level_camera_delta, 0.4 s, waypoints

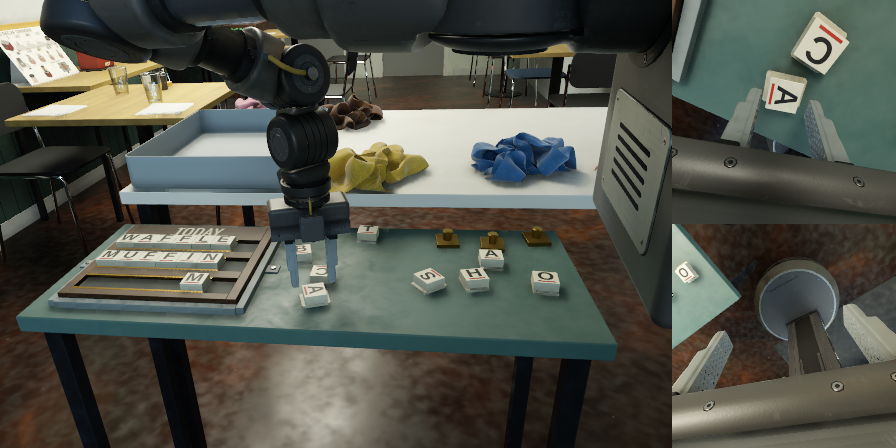R 492 106 510, 0 100 0, 87 0 -49, 110. L -53 392 667, 0 100 0, 98 0 18, 44. Base. Camera 437, -2 42 91, 100 5 0

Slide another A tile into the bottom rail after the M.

R500500500 L500519500500499500500 B500500500
